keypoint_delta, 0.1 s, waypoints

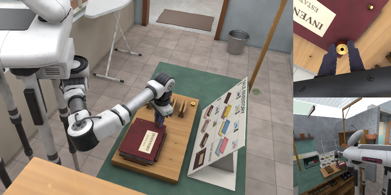R 100 819 796, -1 100 0, -49 0 87, 21. Camera 916, 4 65 76, 100 -6 0

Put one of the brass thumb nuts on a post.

R500508500496501504502501495
